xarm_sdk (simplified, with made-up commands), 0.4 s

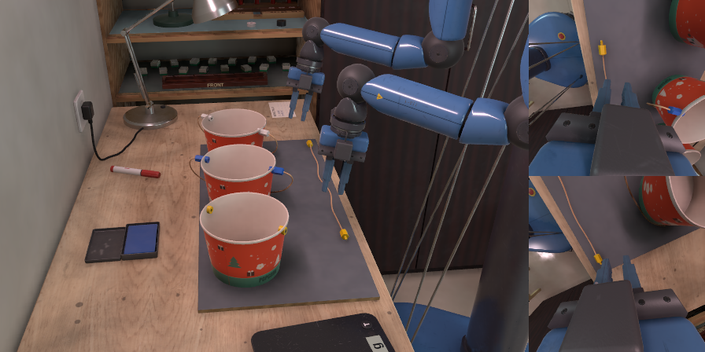R 394 -339 922, 23 18 -96, 96 -22 19, 23. L 376 43 922, 16 7 -98, 97 -22 14, 23. Base. Camera 611 997 1506, -8 -86 -50, -100 10 -1
right.set_servo_cartesian([394.1, -338.7, 921.7, 168.9, -13.0, 79.7])
right.set_gripper_position(210)
left.set_servo_cartesian([375.9, 43.1, 922.4, 171.6, -5.9, 78.3])
left.set_gripper_position(211)
base.move(0.0, 0.0, 0.0)

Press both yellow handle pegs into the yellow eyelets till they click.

right.set_servo_cartesian([359.1, -341.7, 893.0, 171.7, -21.2, 92.3])
left.set_servo_cartesian([360.6, 75.0, 892.5, 177.2, -13.3, 89.8])
base.move(-0.1, -0.2, 0.0)
